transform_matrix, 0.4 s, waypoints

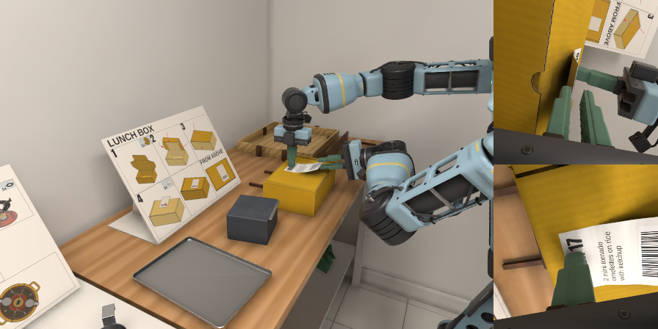R 605 -58 948, 1 0 -100, -99 -16 -1, 0. L 500 -70 966, 95 15 -26, 26 3 96, 12. Base. Camera 114 882 1381, 54 -75 -38, -82 -58 -2
right matrix: 0.157 -0.988 0.007 0.605 -0.988 -0.157 0.003 -0.058 -0.002 -0.008 -1.000 0.948; gripper: 0.000
left matrix: -0.158 0.262 0.952 0.500 0.987 0.034 0.155 -0.070 0.008 0.964 -0.264 0.966; gripper: 0.012
base: 0.000 0.000 0.000

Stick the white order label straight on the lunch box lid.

right matrix: 0.158 -0.988 0.006 0.605 -0.988 -0.157 0.004 -0.058 -0.003 -0.006 -1.000 0.945
left matrix: -0.159 0.262 0.952 0.473 0.987 0.034 0.155 -0.074 0.009 0.964 -0.264 0.967
